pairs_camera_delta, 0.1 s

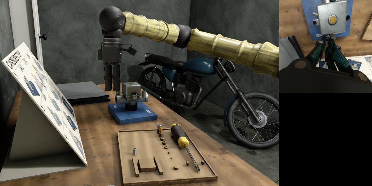R -98 -27 905, -2 96 28, -6 27 -96, 8. Camera 1164, 1 -96 -28

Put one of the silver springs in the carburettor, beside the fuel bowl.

position x=+0 y=+1 z=+0 rotation rx=+0.0 ry=+0.0 rz=+0.1 grip=+15
